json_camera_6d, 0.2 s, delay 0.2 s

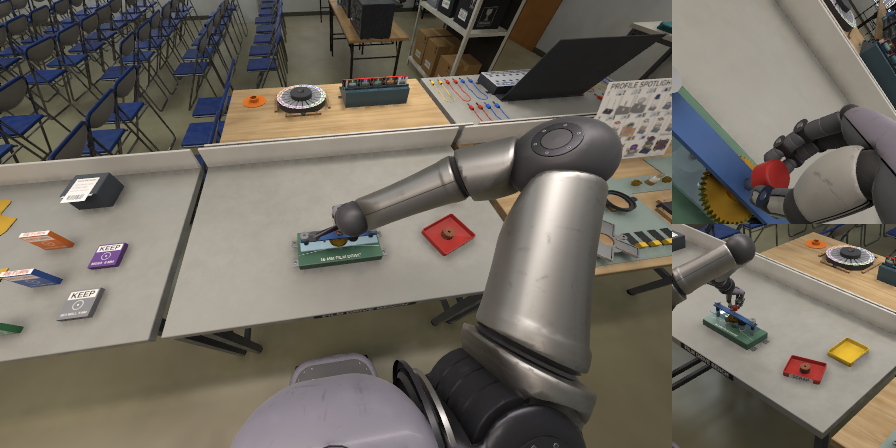R 9 13 641, 0 57 82, -14 -81 57, 16, tips 13 25 105, 20 54 105, 5 54 105, -8 36 47. Base. Head -8 55. Camera 1451, 0 -57 -82
{"arm": {"position": [0.009, 0.013, 0.641], "rotation": [-0.991, 0.110, -0.080, -0.136, -0.811, 0.569], "gripper": 0.016, "thumb": [0.013, 0.025, 0.105], "index": [0.020, 0.054, 0.105], "middle": [0.005, 0.054, 0.105], "ring": [-0.008, 0.036, 0.047]}, "base": [0.000, 0.000, 0.000], "head": [-0.138, 0.960]}

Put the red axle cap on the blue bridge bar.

{"arm": {"position": [0.008, 0.017, 0.646], "rotation": [-0.991, 0.110, -0.079, -0.136, -0.811, 0.569], "gripper": 0.002, "thumb": [0.013, 0.037, 0.101], "index": [0.019, 0.050, 0.104], "middle": [0.005, 0.047, 0.103], "ring": [-0.008, 0.036, 0.047]}, "base": [0.000, 0.000, 0.000], "head": [-0.137, 0.958]}
